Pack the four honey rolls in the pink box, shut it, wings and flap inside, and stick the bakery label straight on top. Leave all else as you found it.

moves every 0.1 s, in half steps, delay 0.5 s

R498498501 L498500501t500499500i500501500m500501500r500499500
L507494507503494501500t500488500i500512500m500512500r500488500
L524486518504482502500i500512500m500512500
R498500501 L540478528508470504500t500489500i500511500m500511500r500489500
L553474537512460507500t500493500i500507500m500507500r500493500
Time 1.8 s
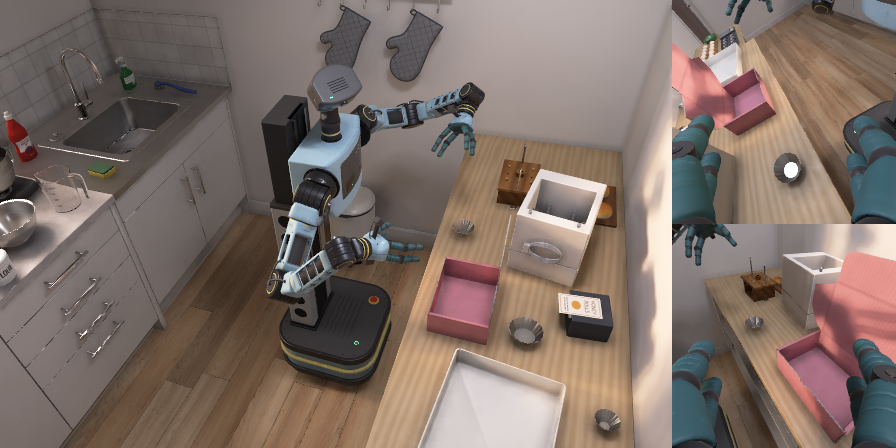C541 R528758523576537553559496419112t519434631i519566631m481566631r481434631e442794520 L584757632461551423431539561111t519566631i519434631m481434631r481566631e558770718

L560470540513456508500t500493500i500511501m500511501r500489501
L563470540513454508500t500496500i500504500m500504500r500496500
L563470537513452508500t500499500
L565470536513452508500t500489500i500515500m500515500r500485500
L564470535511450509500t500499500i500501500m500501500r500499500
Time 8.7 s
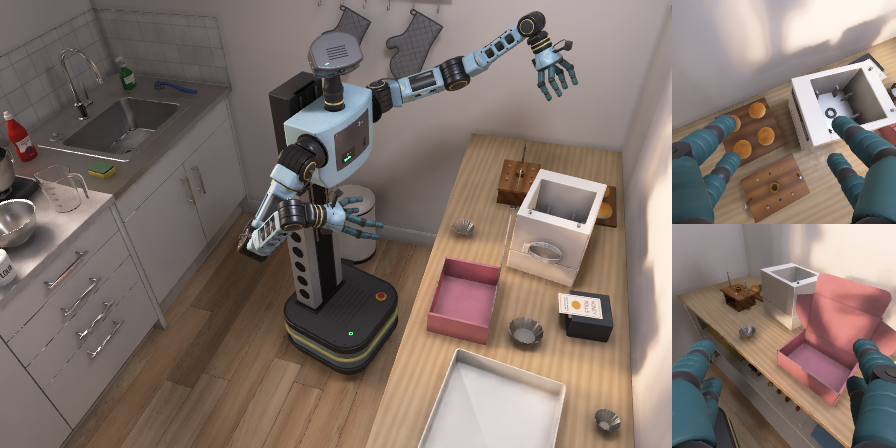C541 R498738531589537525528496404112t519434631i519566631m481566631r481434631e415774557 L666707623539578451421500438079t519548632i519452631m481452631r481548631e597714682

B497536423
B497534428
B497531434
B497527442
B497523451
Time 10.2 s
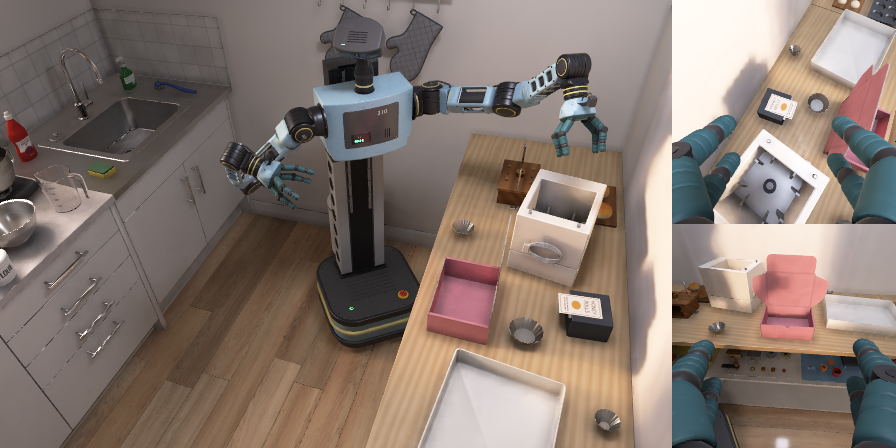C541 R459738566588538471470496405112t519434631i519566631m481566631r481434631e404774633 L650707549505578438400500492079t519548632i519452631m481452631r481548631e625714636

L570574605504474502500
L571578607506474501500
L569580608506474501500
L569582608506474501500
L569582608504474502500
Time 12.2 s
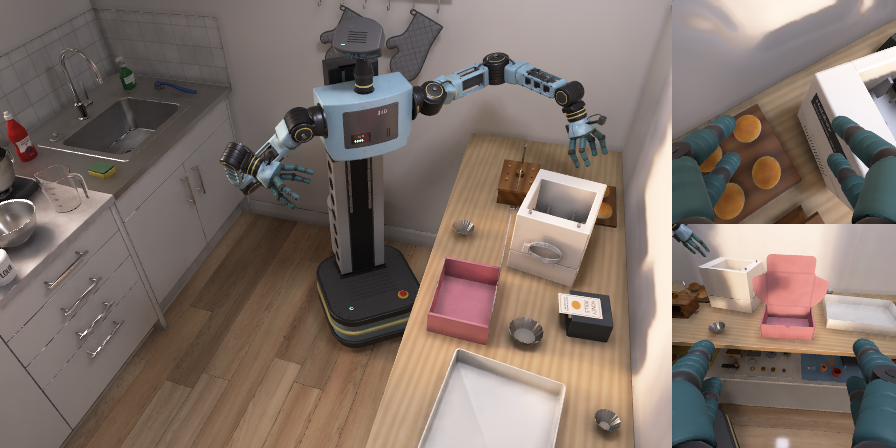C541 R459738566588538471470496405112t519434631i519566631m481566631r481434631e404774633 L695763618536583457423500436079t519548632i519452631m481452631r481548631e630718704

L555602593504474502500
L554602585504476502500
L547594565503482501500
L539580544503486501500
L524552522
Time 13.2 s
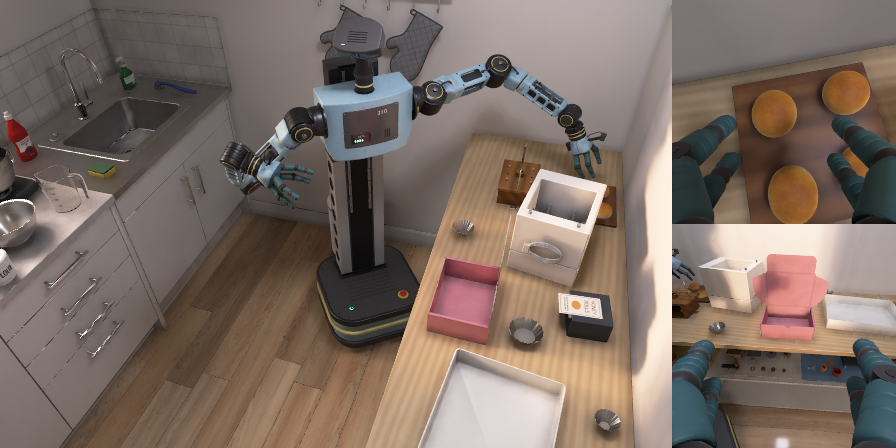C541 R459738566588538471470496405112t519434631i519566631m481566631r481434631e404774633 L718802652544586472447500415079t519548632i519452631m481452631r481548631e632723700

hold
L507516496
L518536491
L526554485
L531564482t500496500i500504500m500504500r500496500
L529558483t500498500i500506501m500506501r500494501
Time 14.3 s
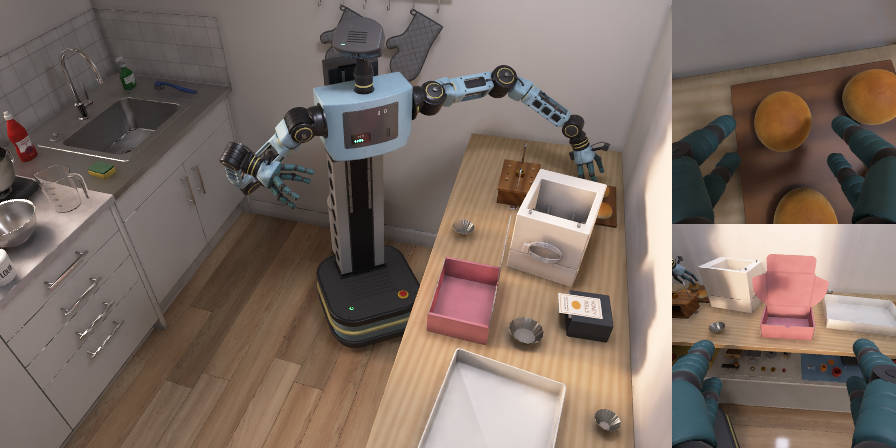C541 R459738566588538471470496405112t519434631i519566631m481566631r481434631e404774633 L723812650544586473448500415076t519546632i519454631m481454631r481547631e636731690

hold
Lt500496500i500504500m500504500r500496500
Lt500494501i500504500m500504500r500496500
Lt500494501
Lt500495500i500504500m500504500r500496500
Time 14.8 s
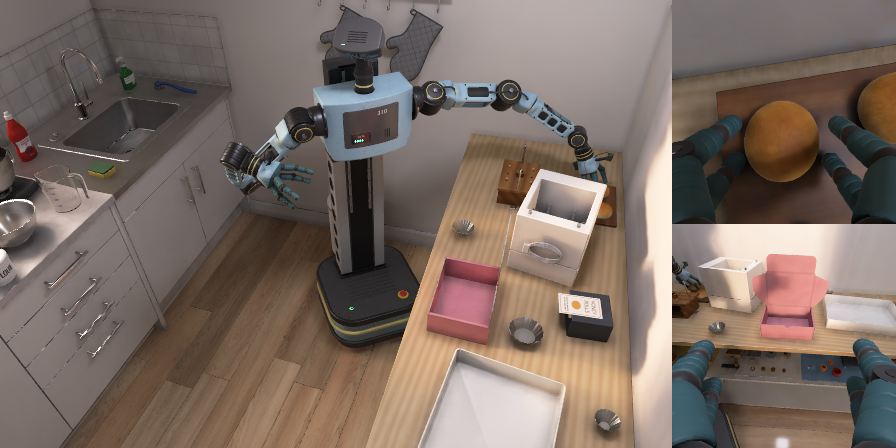C541 R459738566588538471470496405112t519434631i519566631m481566631r481434631e404774633 L726819647544586473448500415069t519544632i519459631m481458631r481541631e637737682

Lt500496500i500505500m500505500r500495500
L498498501t500495500m500500499r500500499
Lt500495500i500505500m500499500r500501500
Lt500500499i500505500
Lt500498499i500504499m500505500r500496500
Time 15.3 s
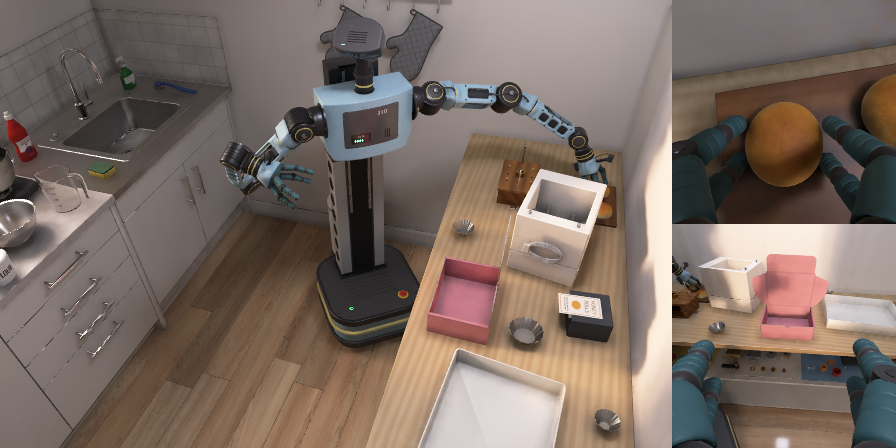C541 R459738566588538471470496405112t519434631i519566631m481566631r481434631e404774633 L727820648544586473448500415059t519537632i519462631m481461631r481539631e637738682

Lt500494499i500509498m500510499r500490499
Lt500493499m500511499r500489499
L498498501t500493499m500509499r500491499
hold
hold
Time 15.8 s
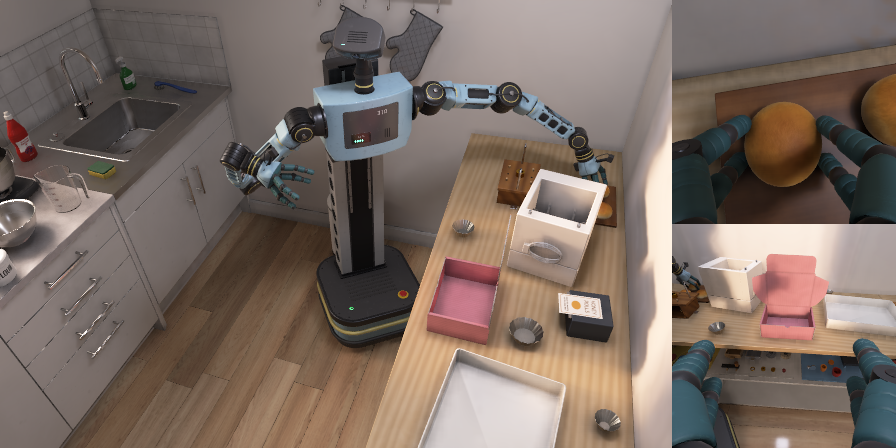C541 R459738566588538471470496405112t519434631i519566631m481566631r481434631e404774633 L727820648544586473448500415053t519535631i519466632m481460631r481539631e637738682

L498470501
L498440501
L495408503
L488390508
L470378513498498501500
L453368516498494501500
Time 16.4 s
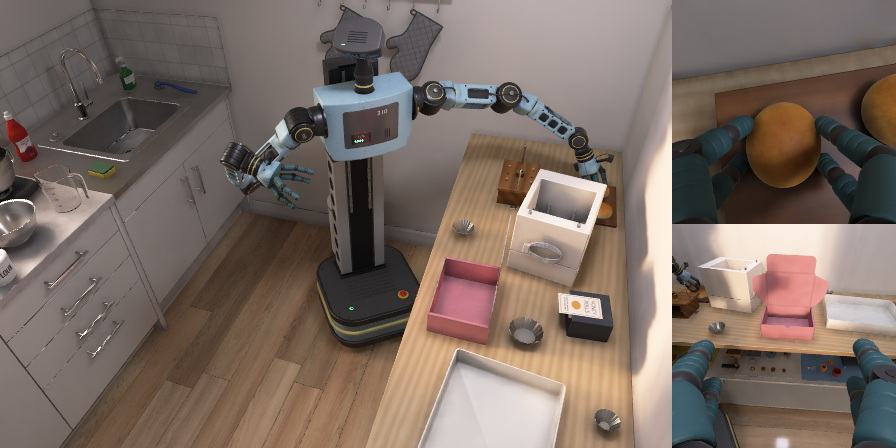C541 R459738566588538471470496405112t519434631i519566631m481566631r481434631e404774633 L727820647544586473448500415048t519532631i519468631m481463631r481536631e637737682

L437364518497492502500e457442602
L428362514496490501500e453446596
L421364507496488501500e451450582
L418366499497486502500
L416370486497484502500
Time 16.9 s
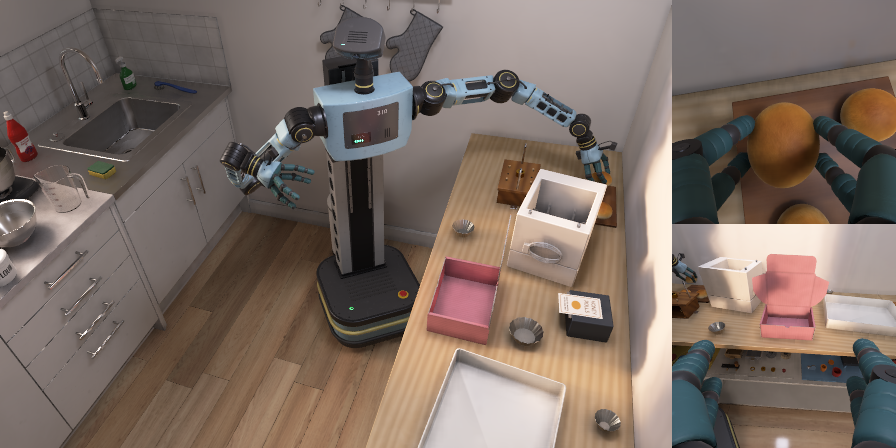C541 R459738566588538471470496405112t519434631i519566631m481566631r481434631e404774633 L724802648544586473448500414047t519531631i519468630m481464631r481535631e634727696

L417372473495484503500t500497500
L419378458494482502500
L423386445496480501500
L434404440496480501500i500505500
L448426443497484502500
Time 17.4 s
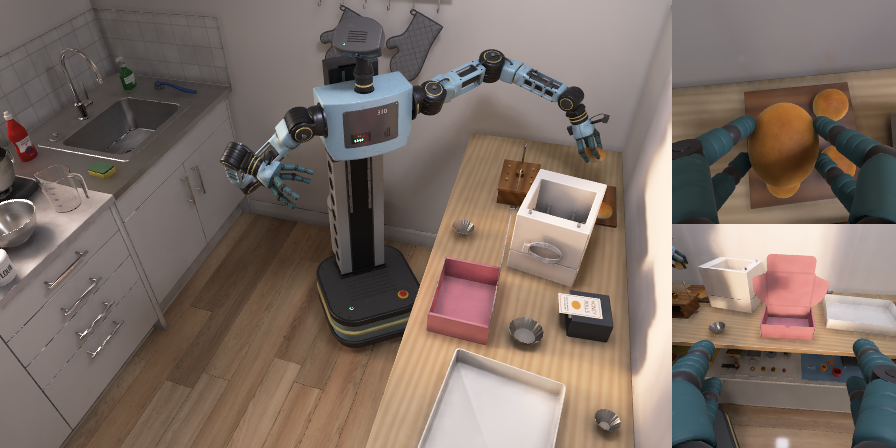C541 R459738566588538471470496405112t519434631i519566631m481566631r481434631e404774633 L709773650546585475456498410045t519531630i519469630m481464631r481534631e625717712

L466454460497490502500
L482478476
hold
hold
hold
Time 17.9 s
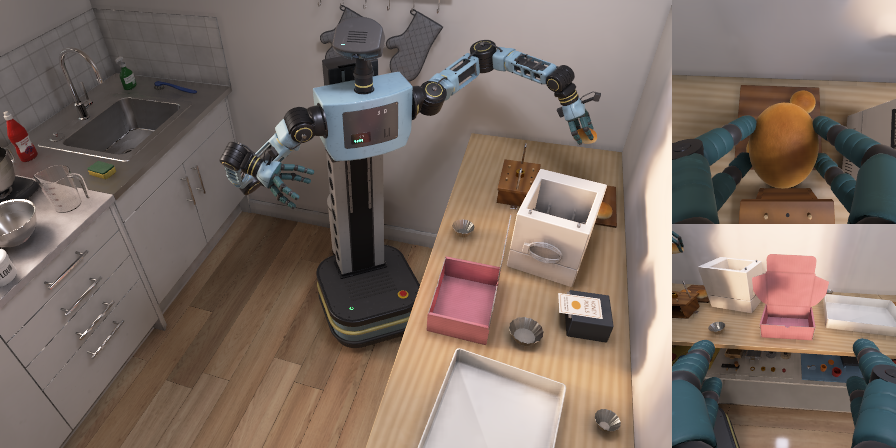C541 R459738566588538471470496405112t519434631i519566631m481566631r481434631e404774633 L695751640549585479468495405045t519531631i519470631m481465631r481534631e623712713

hold
B501498499
B502491497
B505481493
B507471489
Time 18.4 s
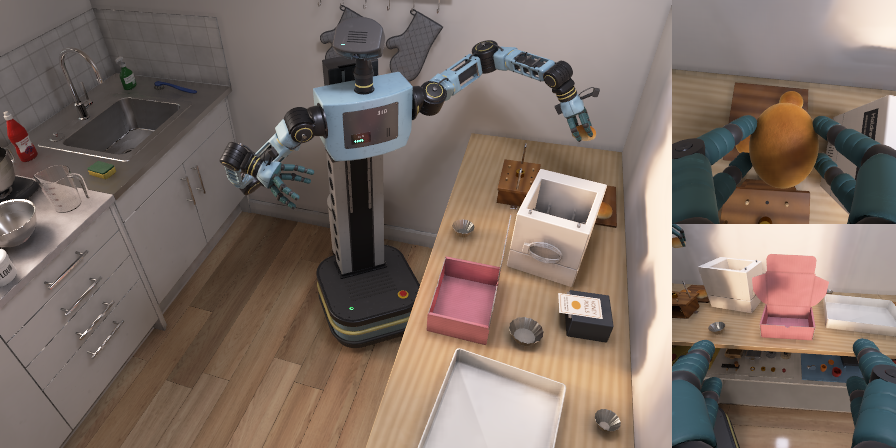C541 R459738566588538471470496405112t519434631i519566631m481566631r481434631e404774633 L693749637549585479470494405045t519531631i519470631m481465631r481534631e624712712

L489492498 B510461486
B512452483
B513444480
B514438477
B515434476
B517431475
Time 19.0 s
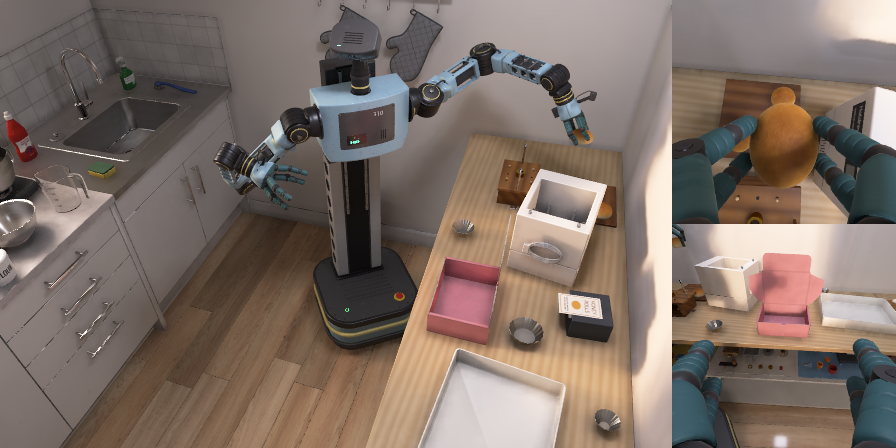C541 R449738563587538469468496405112t519434631i519566631m481566631r481434631e393774631 L685749629548585478468494405044t519531631i519470631m481465631r481534631e615711703

B517430474
B516430474
B515432475
B515435476
B515440478
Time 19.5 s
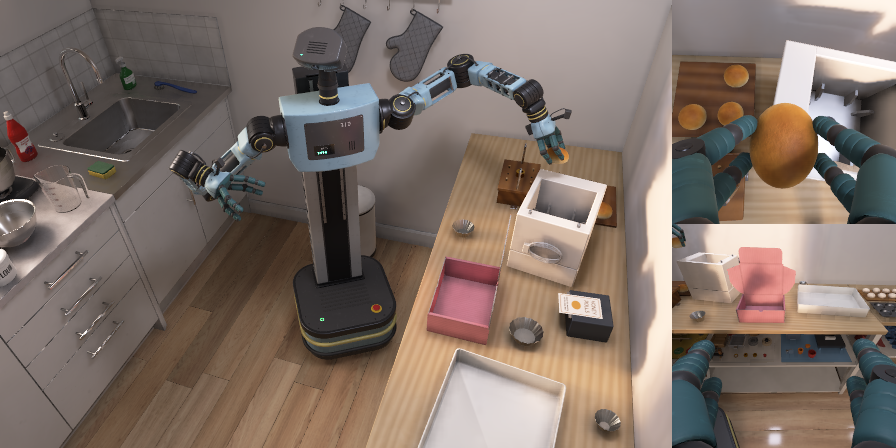C541 R408738552584538461460496409112t519434631i519566631m481566631r481434631e361774625 L649749598546585474460494408044t519531631i519470631m481465631r481534631e588711679

B513447480
B511455484
B509463487
B507473490
B504483493
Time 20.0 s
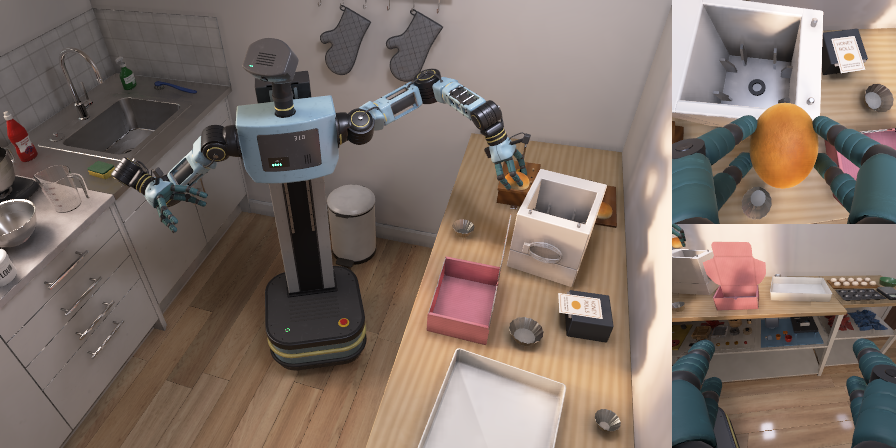C541 R366738545581537454452496412112t519434631i519566631m481566631r481434631e327774621 L610748569544585470452494412044t519531631i519470631m481465631r481534631e557711656

hold
hold
hold
hold
hold
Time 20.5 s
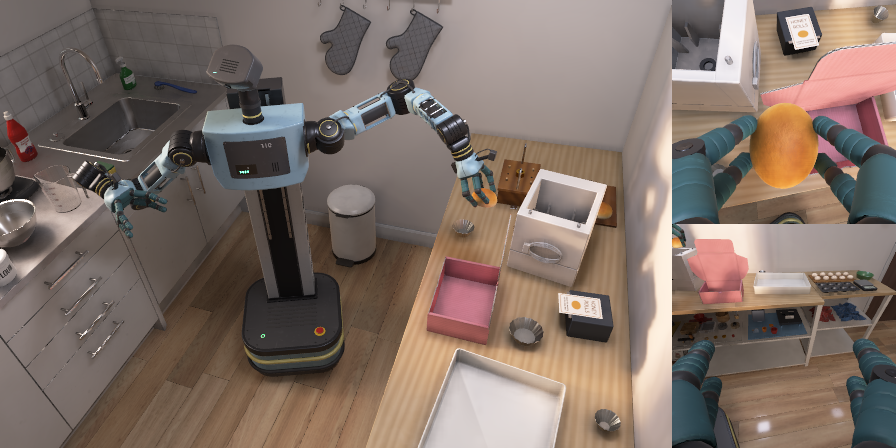C541 R345738542579537451448496415112t519434631i519566631m481566631r481434631e309774621 L589748556543585468449494414044t519531631i519470631m481465631r481534631e541711645

hold
hold
hold
L499502498
L493512476499496498500
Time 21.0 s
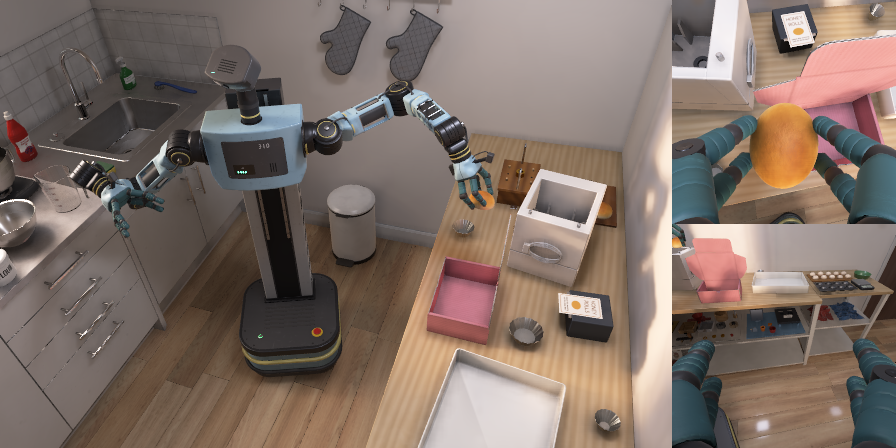C541 R346738543578538451448496415112t519434631i519566631m481566631r481434631e308774621 L590749556542585468448494415044t519531631i519470631m481465631r481534631e540712645

L486528447501490497500
L479550418502486496500
L476570398502484496500
L472586392501486494500
L470594393501488497500
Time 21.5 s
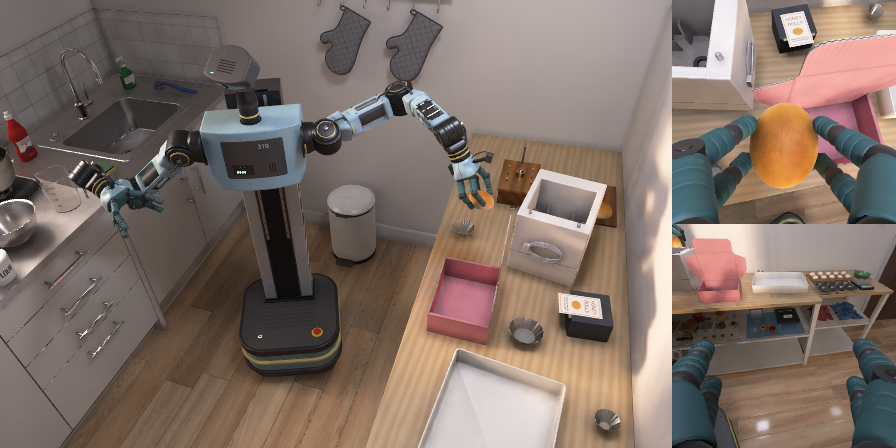C541 R345738543578538451448496415112t519434631i519566631m481566631r481434631e308774621 L590749555543585468449494414044t519531631i519470631m481465631r481534631e541712644

L467600399501490497500
L463604404503492498500
L461608408503492498500
L459610412
L459612417502494499500
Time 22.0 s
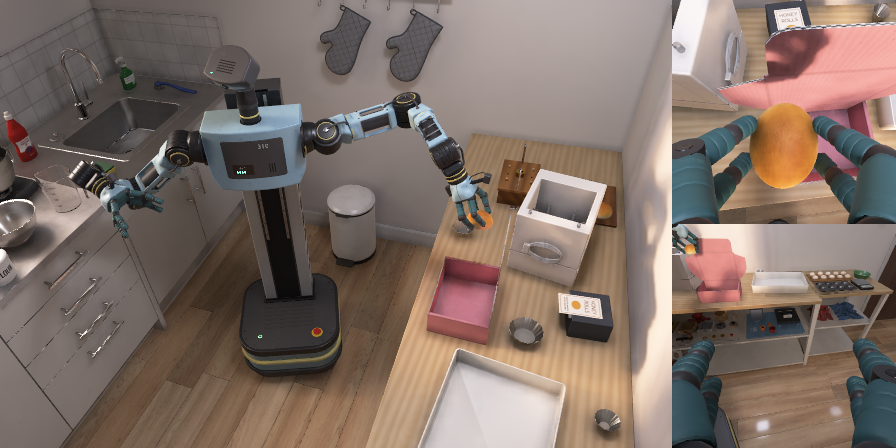C541 R345738542578538451448496415112t519434631i519566631m481566631r481434631e308774621 L585763536547584474457496410044t519531631i519470631m481465631r481534631e546720626

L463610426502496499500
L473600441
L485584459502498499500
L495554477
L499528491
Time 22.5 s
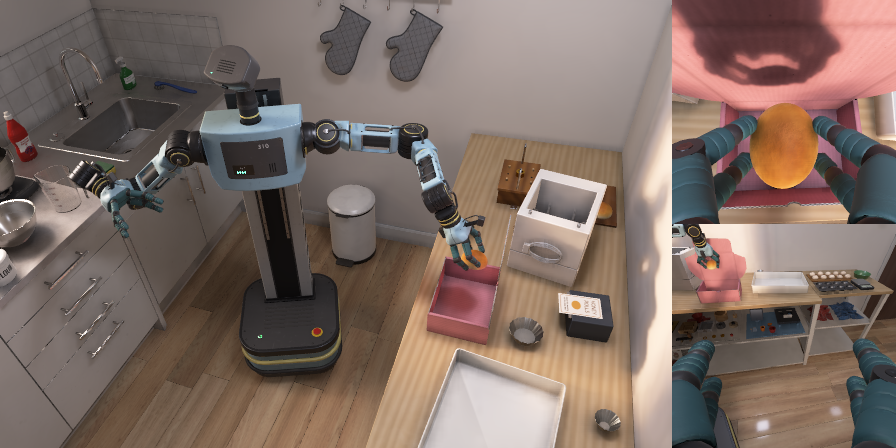C541 R345738542578538451448496415112t519434631i519566631m481566631r481434631e308774621 L579784518549585479462499408044t519531631i519470631m481465631r481534631e545737606

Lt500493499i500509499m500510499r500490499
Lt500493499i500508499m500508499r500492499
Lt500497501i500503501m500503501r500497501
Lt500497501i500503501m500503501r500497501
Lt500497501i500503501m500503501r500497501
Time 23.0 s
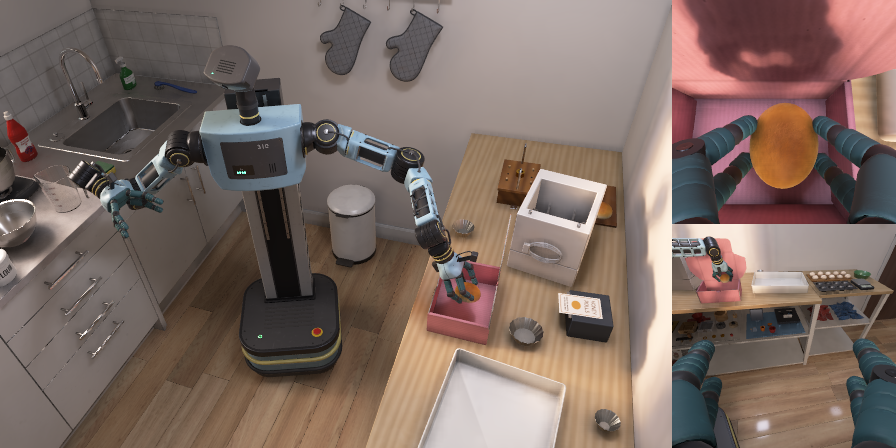C541 R345738542578538451448496415112t519434631i519566631m481566631r481434631e308774621 L576799510549585481464500407041t519529631i519472631m481468631r481531631e540746596

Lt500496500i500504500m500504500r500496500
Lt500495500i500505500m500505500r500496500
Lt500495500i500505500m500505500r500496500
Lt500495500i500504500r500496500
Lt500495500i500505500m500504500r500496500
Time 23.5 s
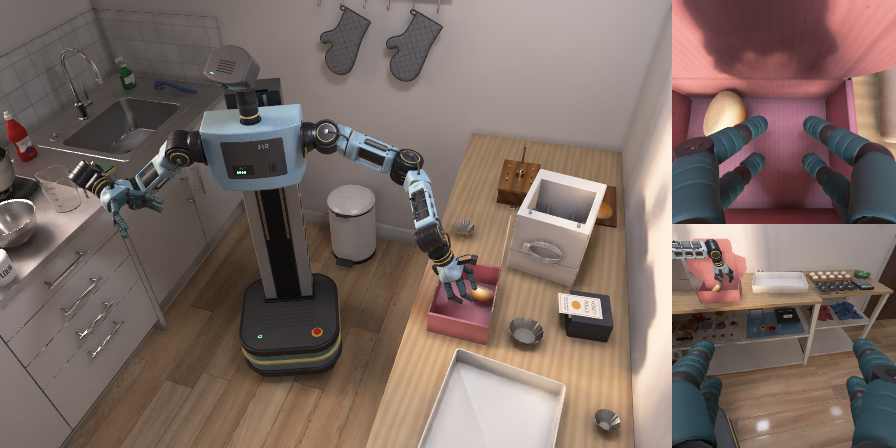C541 R345738542578538451448496415112t519434631i519566631m481566631r481434631e308774621 L576800509549585481463500407027t519523631i519479631m481475631r481524631e540746596

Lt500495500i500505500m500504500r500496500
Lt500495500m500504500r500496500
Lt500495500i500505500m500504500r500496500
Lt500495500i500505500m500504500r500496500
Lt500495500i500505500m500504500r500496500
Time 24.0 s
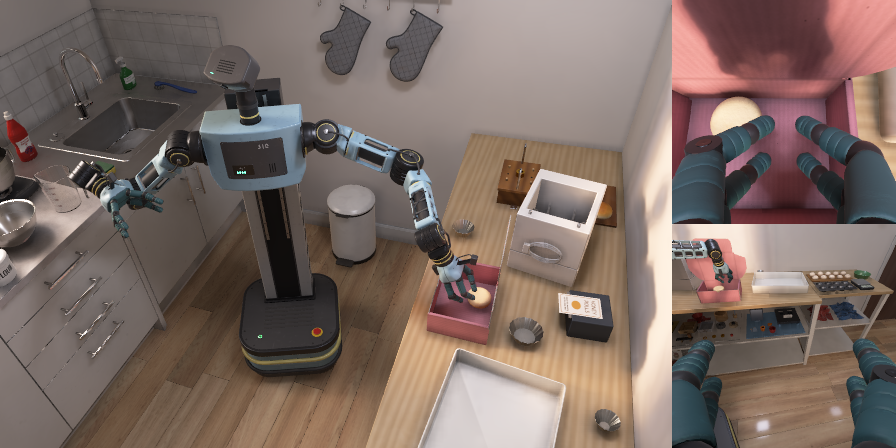C541 R345738542578538451448496415112t519434631i519566631m481566631r481434631e308774621 L576800510549585481463500407014t519516631i519486631m481482631r481518631e540746596

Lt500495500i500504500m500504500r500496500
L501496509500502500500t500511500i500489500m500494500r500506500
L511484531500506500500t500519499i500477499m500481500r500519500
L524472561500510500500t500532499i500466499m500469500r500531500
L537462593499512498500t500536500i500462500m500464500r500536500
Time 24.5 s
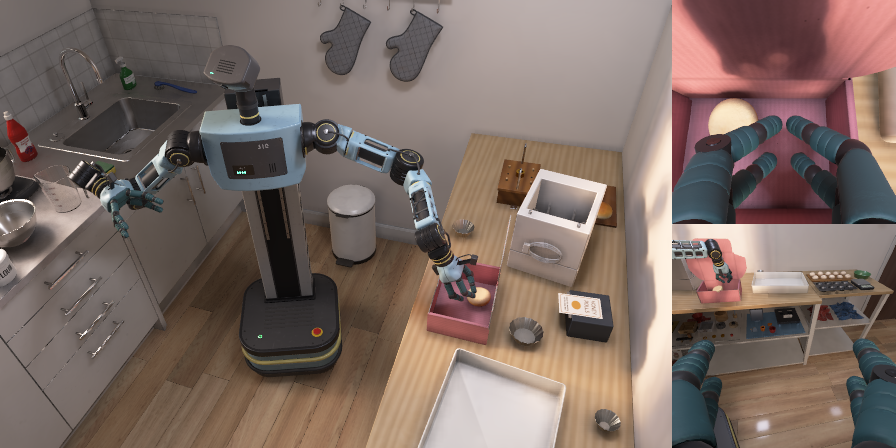C541 R345738542578538451448496415112t519434631i519566631m481566631r481434631e308774621 L576800510549585481463500407000t519507631i519493631m481488631r481512631e540746596

L546460613500512500500t500528500
L551464627500510500500
L551470632501510502500
L552476633502510503500
L552480629502510503500
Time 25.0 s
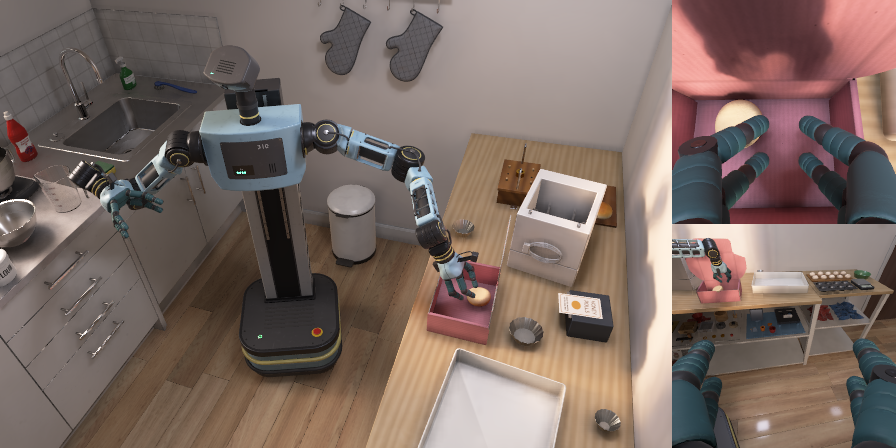C541 R345738542578538451448496415112t519434631i519566631m481566631r481434631e308774621 L579797517549585478460500408058t519537632i519463632m481463632r481537632e544741604

L547484615503510505500
L540488593502508503500e482442555
L525492560
hold
hold
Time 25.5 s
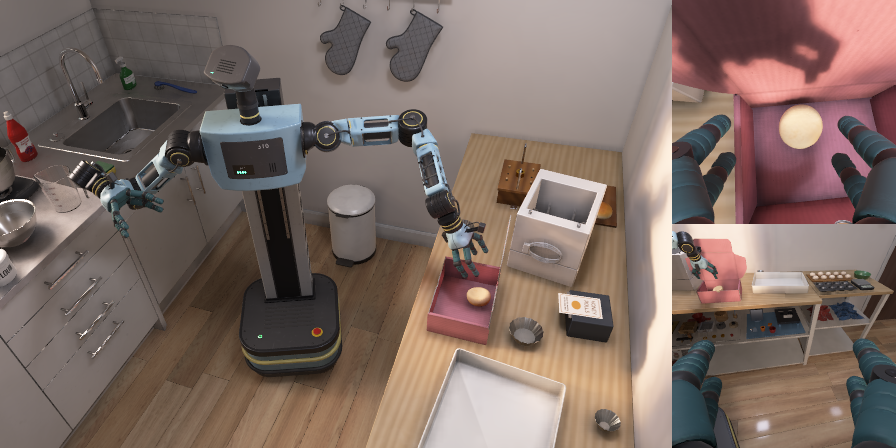C541 R345738542578537451448496415112t519434631i519566631m481566631r481434631e308774621 L588792539547584475453500411089t519553631i519447632m481448631r481552631e546718625

hold
hold
hold
B503497502
B512491506
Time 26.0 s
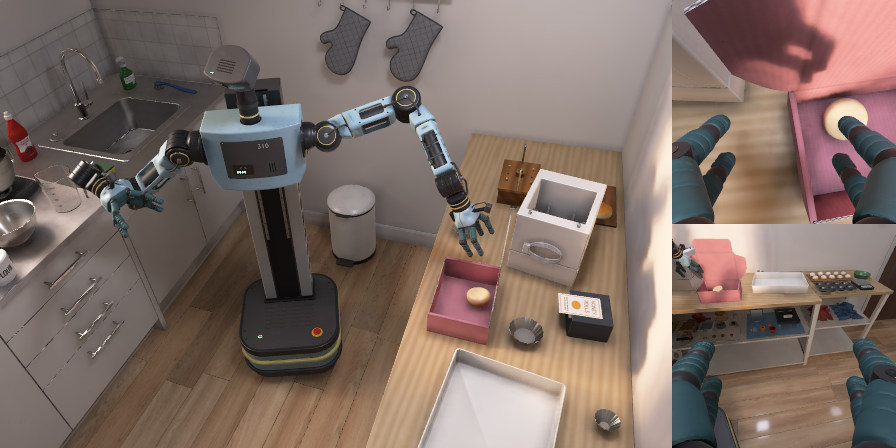C541 R345738543578538451448496415112t519434631i519566631m481566631r481434631e308774621 L594790553545585474450500414089t519553631i519447632m481448631r481553631e544711632

B523482511
B533474516
B542467520
B548463523
B552460525
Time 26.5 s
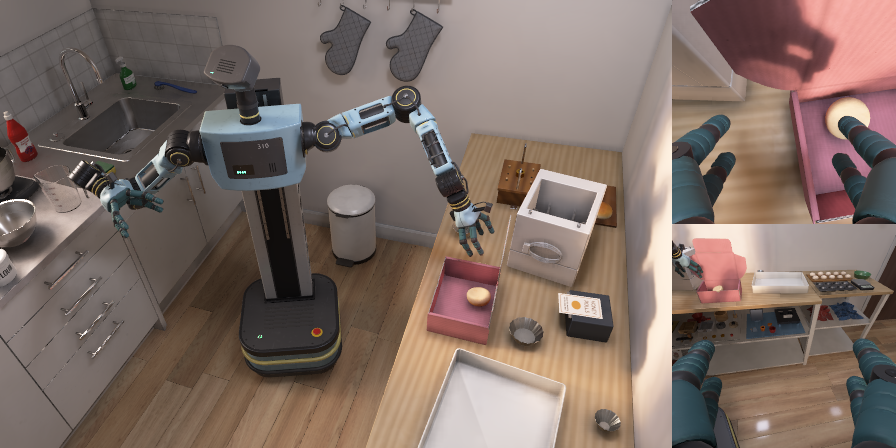C541 R345737540579538451449495414112t519434631i519566631m481566631r481434631e307774618 L593790553545586474451500413089t519553631i519447632m481448631r481553631e542711631

B553460526
B551461526
B547464523
B540469520
B532476515
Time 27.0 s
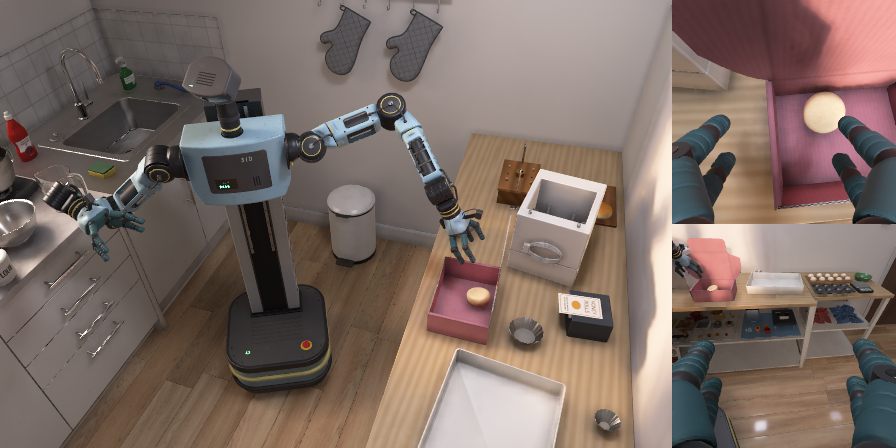C541 R336738513582537457455496411112t519434631i519566631m481566631r481434631e293774588 L583790543547585478457500410089t519553631i519447632m481448631r481553631e527711618

B521484511
B510492505
hold
hold
hold
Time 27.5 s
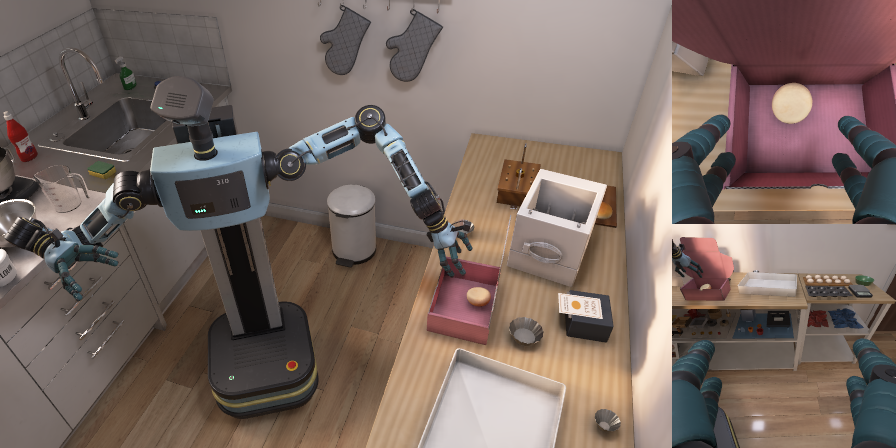C541 R329739483585537464462497408112t519434631i519566631m481566631r481434631e281774555 L573790532549585482464501407089t519553631i519447632m481448631r481553631e512711603

hold
hold
hold
hold
hold
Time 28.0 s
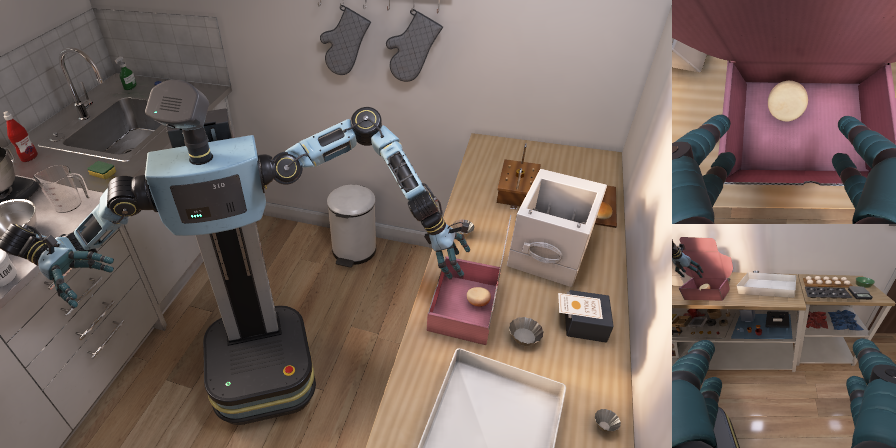C541 R330738481585538464463496407112t519434631i519566631m481566631r481434631e280774552 L573790532548586482465500406089t519553631i519447632m481448631r481553631e510711601

L509518496
L519540490
L529558483500502500500
L534564482
L535564484
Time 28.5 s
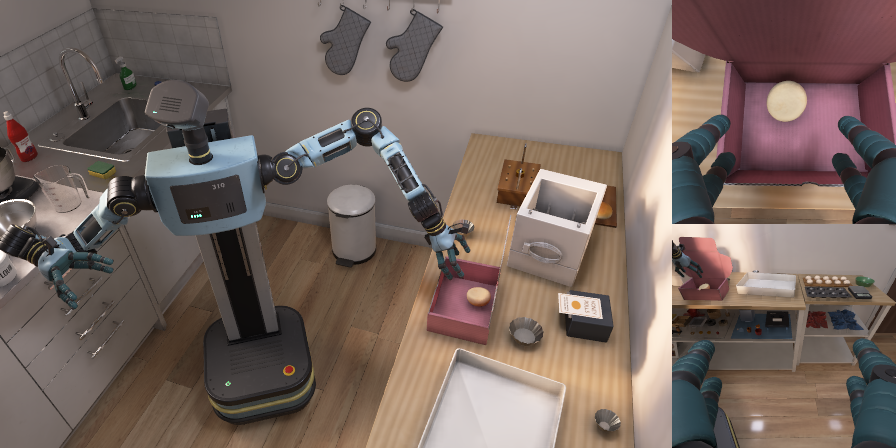C541 R329738480585538464463496407112t519434631i519566631m481566631r481434631e280774551 L573790532549586482465500406089t519553631i519447632m481448631r481553631e510711601

L533562488
L531562489
L531560489
L531558489
L531554489
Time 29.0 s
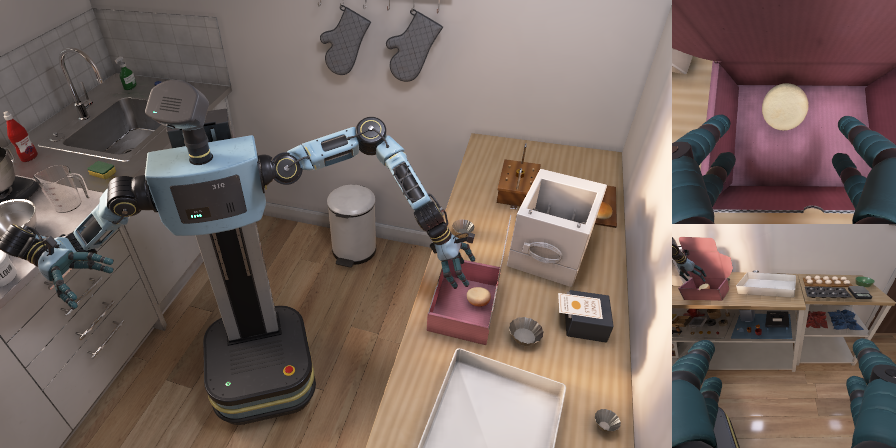C541 R329738480585538464463496407112t519434631i519566631m481566631r481434631e280774551 L578800529548586482464500407089t519553631i519447632m481448631r481553631e514719596

L528548491
L523540492
L519534492
L516530495
L512520497
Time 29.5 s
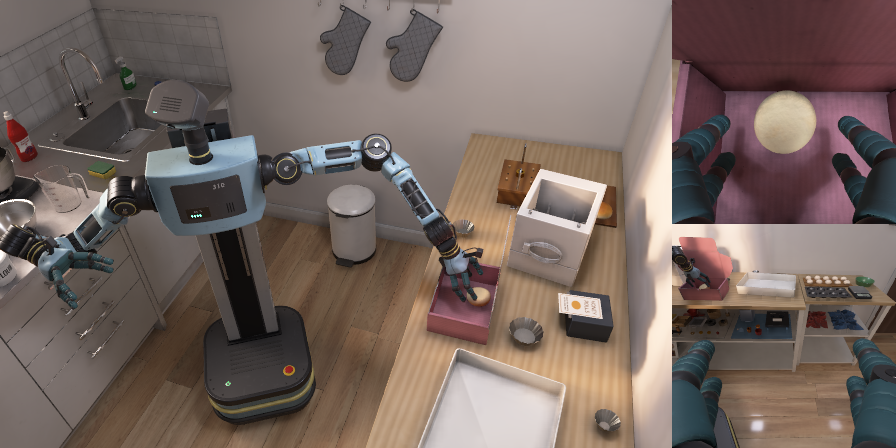C541 R329738480585538464463496407112t519434631i519566631m481566631r481434631e280774551 L585812526548586481464500407089t519553631i519447632m481448631r481553631e516729589

L506510498500500500500
hold
Lt500495500i500504500m500505500r500495500
hold
Lt500495500m500505500r500495500
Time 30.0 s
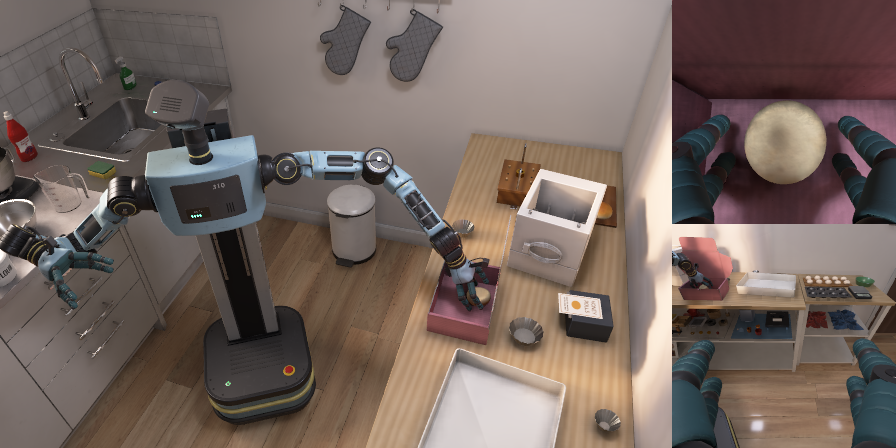C541 R329738480585538464463496407112t519434631i519566631m481566631r481434631e280774552 L589820524548586481464500407089t519553631i519447632m481448631r481553631e516737584

Lt500495500i500504500m500505500r500495500
Lt500495500i500504500m500505500r500495500
Lt500495500m500505500r500495500
Lt500495500i500504500m500505500r500495500
Lt500495500i500504500m500505500r500495500
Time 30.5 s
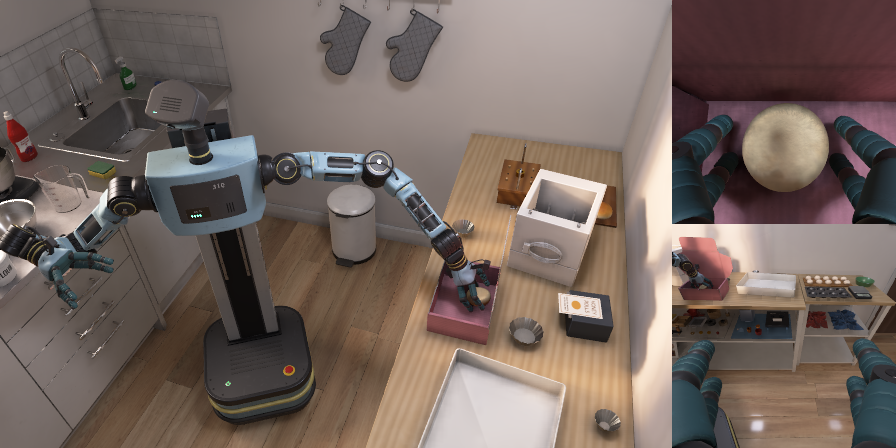C541 R329738480585538464463496407112t519434631i519566631m481566631r481434631e280774552 L589820524548586481464500407082t519548631i519450631m481452631r481548631e516737583

Lt500495500i500504500m500505500r500495500
Lt500495500i500504500m500505500r500495500
Lt500495500i500504500m500505500r500495500
Lt500501500i500504500m500499500r500495500
Li500504500m500499500r500495500
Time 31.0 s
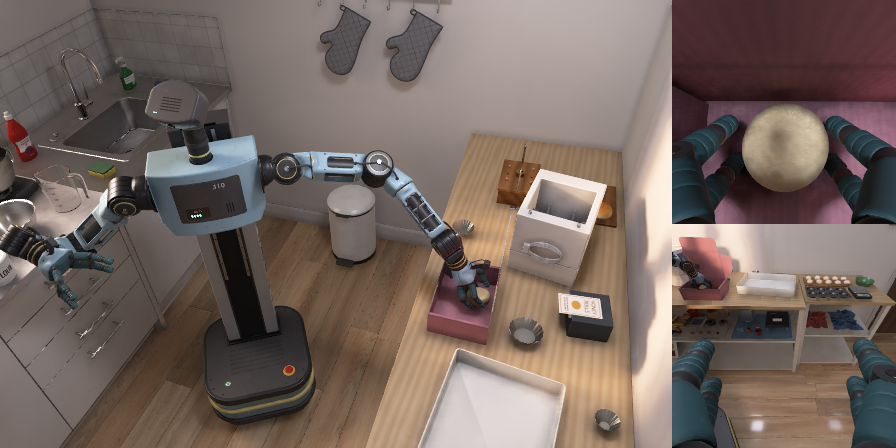C541 R329738480585538464463496407112t519434631i519566631m481566631r481434631e280774552 L589820524548586481464500407068t519540631i519456631m481459631r481541631e516737583

Li500504500r500495500
Li500504500r500500499
Li500505500r500501500
Lt500499500i500501500m500502500r500498500
Lt500495499i500506499m500507499r500492499
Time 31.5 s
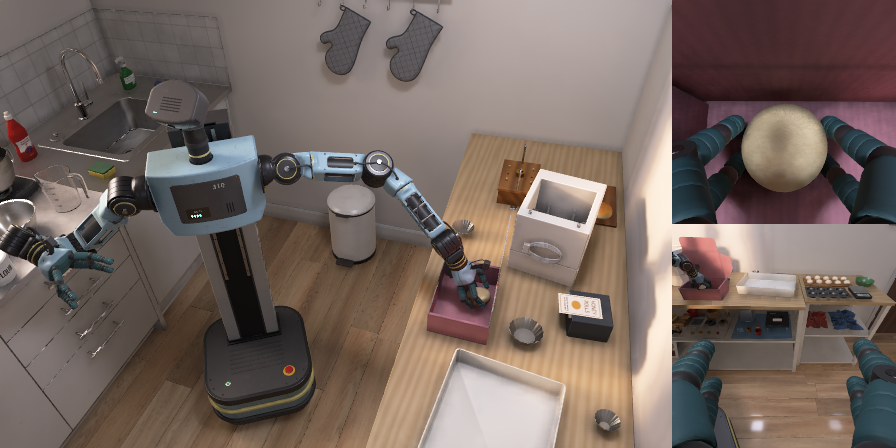C541 R329738480585538464463496407112t519434631i519566631m481566631r481434631e280774552 L589820524548586481464500407062t519539631i519460631m481459631r481536631e516737583

Lt500493500i500509499m500510500r500488499
hold
Lt500495500m500509500
hold
hold
Li500508499
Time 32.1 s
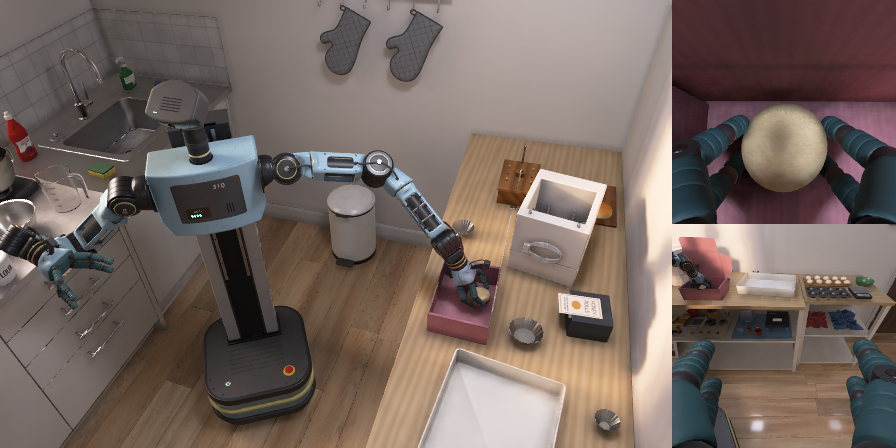C541 R329738480585538464463496407112t519434631i519566631m481566631r481434631e280774552 L589820524548586481464500407056t519536631i519464631m481461631r481533631e516737583

Lm500508499
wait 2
L495470503
L493440504
L491412504i500506499
L489398505
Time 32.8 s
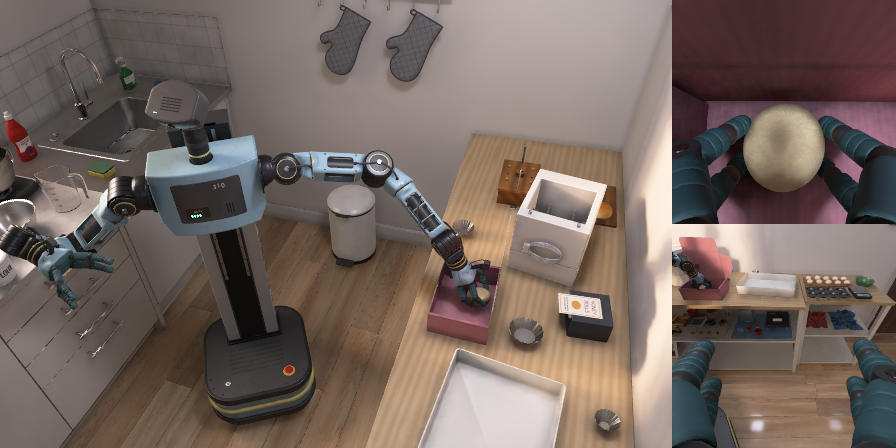C541 R329738480585538464463496407112t519434631i519566631m481566631r481434631e280774552 L589820524548586481464500407053t519536631i519466631m481463631r481532631e516737583

L487392506
L488392510
L492402534499504498500
L499418563499508496500
L510446599
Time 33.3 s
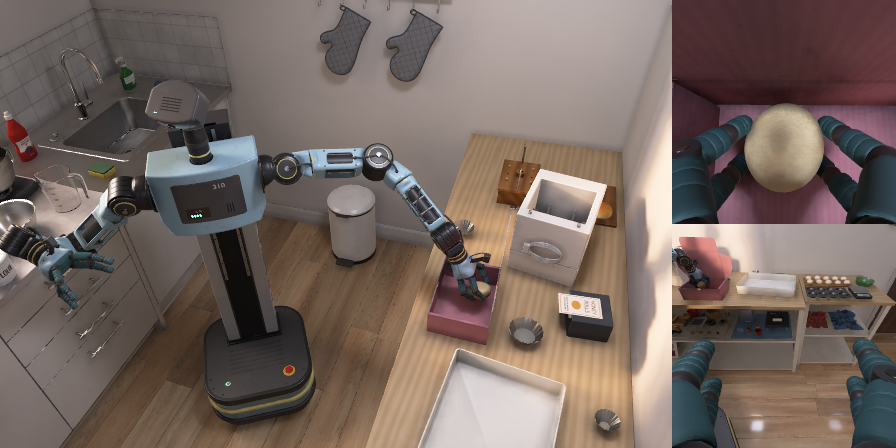C541 R329738480585538464463496407112t519434631i519566631m481566631r481434631e280774552 L588807525548586482464500407052t519535631i519467631m481464631r481532631e516731587

L522472624
L534494638500500500500
L542506643498496501500
L544520643499492503500
L542536635501492504500
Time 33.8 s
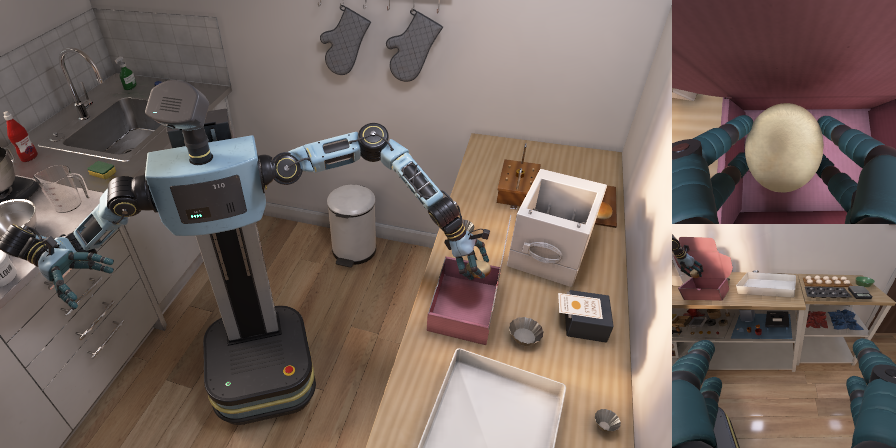C541 R329738480585538464463496407112t519434631i519566631m481566631r481434631e280774552 L587792532549585480461501408052t519535631i519467631m481464631r481531631e513717597

L532562613
L521586587
L511600553
L504600528
L499588510
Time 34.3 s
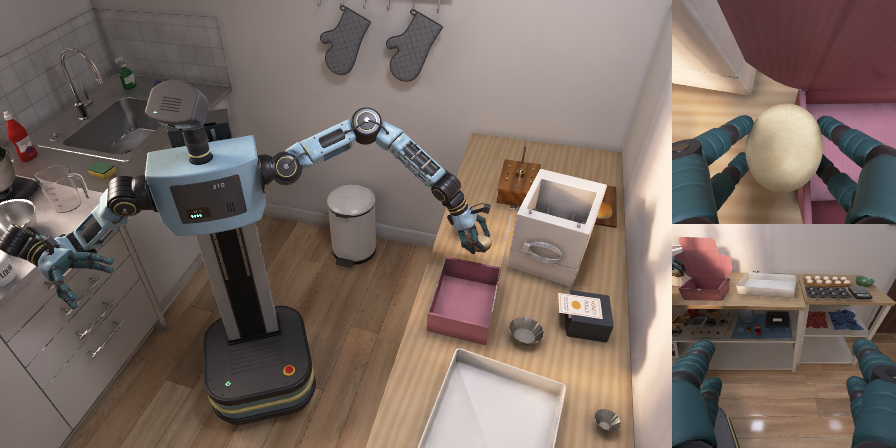C541 R329738480585538464463496407112t519434631i519566631m481566631r481434631e280774551 L596794562548585480463499407051t519535631i519467631m481464631r481531631e509712605

L499574503t500498500i500504500m500504500r500495499
L498558501t500499500i500501500m500501500r500498500
L498544501t500501500i500499500m500499500r500501500
L498526501t500504500i500497500m500497500r500504500
Lt500506500i500495500m500495500r500505500
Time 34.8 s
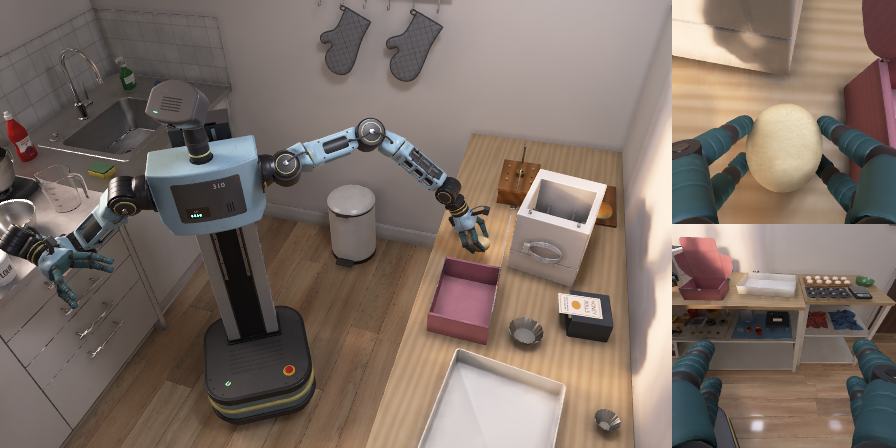C541 R329738480585538464463496407112t519434631i519566631m481566631r481434631e280774551 L598813571548586481464499407051t519534631i519467631m481464631r481531631e512722603

Lt500515500i500483500m500484500r500520500
L498500501i500485500m500488500r500517500
hold
hold
hold
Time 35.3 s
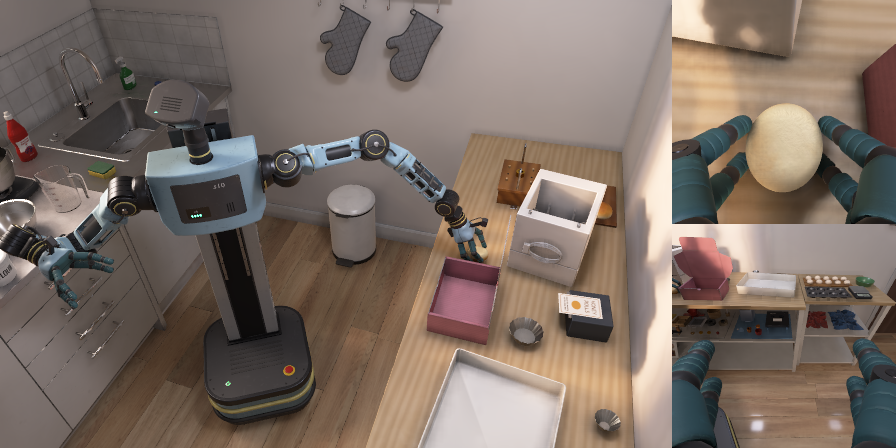C541 R329738480585538464463496407112t519434631i519566631m481566631r481434631e280774551 L598820571548586481464500407057t519538631i519464631m481461631r481534631e513727599

hold
L498498501496500491500
L499498503494500480500
L498498504490500471500
L497496502486500468500
L493498497484502465500e510476460
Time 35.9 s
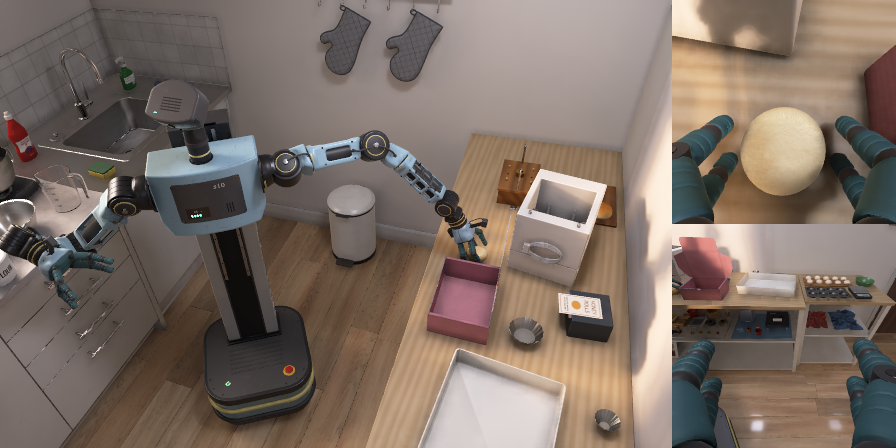C541 R329738480585538464463496407112t519434631i519566631m481566631r481434631e280774551 L598821571548586481464500407084t519551631i519450631m481450631r481550631e513727599

L493500497482502462500
L496504501483500456500
L497502507484500453500
L498502508484498453500
L497500507484498453500
